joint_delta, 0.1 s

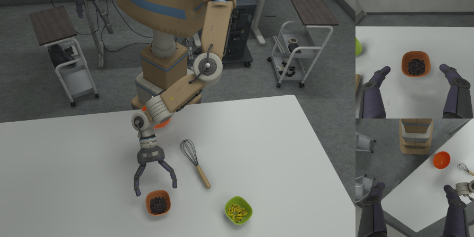R joints 146 -14 -121 80 -50 60 102, 346 3 429, 0 0 -100, 0 100 0, 126, tips 0 -74 146, 0 74 147. L joints 53 28 -75 56 -23 -66 -145, 567 434 77, 49 59 -64, 77 -64 0, 109, tips 0 63 146, 0 -63 147. Torso joints 558. Camera 780 688 914, -47 -36 -80, -61 79 0

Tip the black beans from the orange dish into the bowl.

L508452458366552590478497t500499501i500505501
